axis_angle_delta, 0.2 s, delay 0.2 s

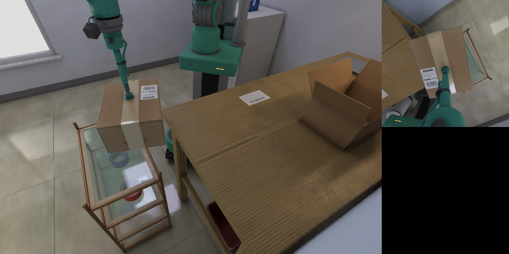R 667 -99 941, 0 1 -100, 40 -91 -1, 0. Camera 1100 248 1301, -69 -22 -69, -30 95 -1

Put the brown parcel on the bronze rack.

position: -1.6 -8.9 -4.4; rotation: -0.10 0.01 1.00 5.9
